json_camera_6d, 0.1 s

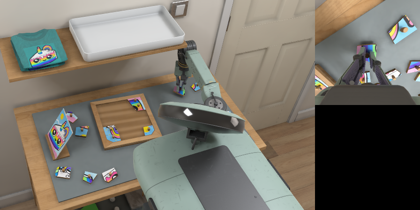R 115 -90 2096, -9 70 71, 99 12 1, 9. Base. Camera 1463, 9 -70 -71
{"arm": {"position": [0.115, -0.090, 2.096], "rotation": [0.079, -0.708, 0.702, 0.993, 0.118, 0.007], "gripper": 0.009}, "base": [0.000, 0.000, 0.000]}

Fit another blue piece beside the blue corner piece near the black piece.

{"arm": {"position": [0.101, -0.102, 2.073], "rotation": [0.140, -0.699, 0.701, 0.986, 0.161, -0.036], "gripper": 0.006}, "base": [0.000, 0.000, 0.000]}
